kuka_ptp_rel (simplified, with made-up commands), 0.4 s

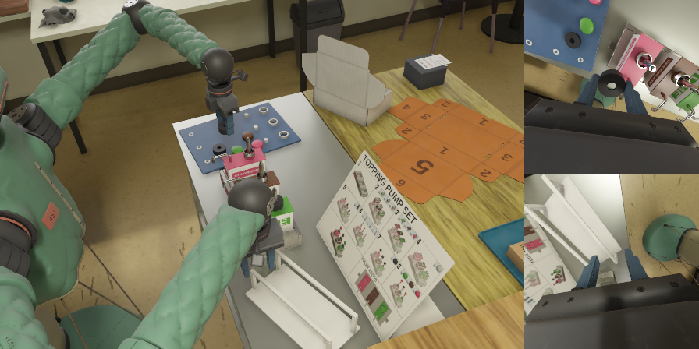R joints 120 61 -108 121 -74 90 -42, 640 -300 201, 0 0 -100, -99 -17 0, 46. L joints 110 56 -95 123 105 -93 89, 624 223 206, 0 0 -100, 38 -93 0, 45. Torso joints 520. Camera 597 -959 1082, 8 73 -68, 99 -16 -6

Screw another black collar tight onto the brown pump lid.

R: PTP_REL {A1 0.04, A2 0.04, A3 0.02, A4 0.06, A5 0.01, A6 0.02, A7 0.03}
L: PTP_REL {A1 2.80, A2 -10.84, A3 -1.84, A4 -7.33, A5 2.94, A6 2.15, A7 37.23}
L: GRIP(41.7)
